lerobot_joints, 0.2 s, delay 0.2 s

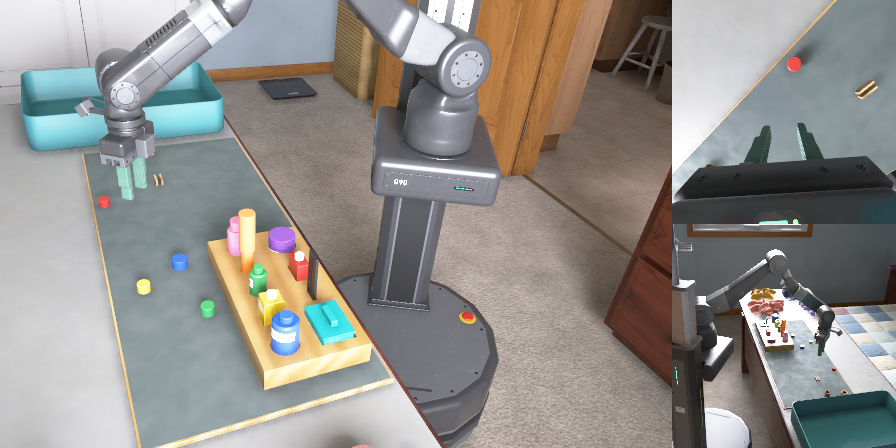R joints 63 63 64 0 53 37, 280 -585 796, 0 0 -100, -98 17 0, 37. Torso joints 456. Base. Camera 1246 -162 1400, -83 -3 -55, -8 99 8
{"j1.pos": 63.4, "j2.pos": 63.1, "j3.pos": 63.6, "j4.pos": 0.0, "j5.pos": 53.4, "j6.pos": 36.6, "grip.pos": 33, "t1.pos": 456.5, "forward.pos": 0.0, "left.pos": 0.0, "turn_left.pos": 0.0}

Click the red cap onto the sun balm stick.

{"j1.pos": 68.7, "j2.pos": 71.1, "j3.pos": 49.3, "j4.pos": -0.1, "j5.pos": 59.4, "j6.pos": 31.4, "grip.pos": 33, "t1.pos": 456.5, "forward.pos": -0.1, "left.pos": 0.0, "turn_left.pos": 0.0}
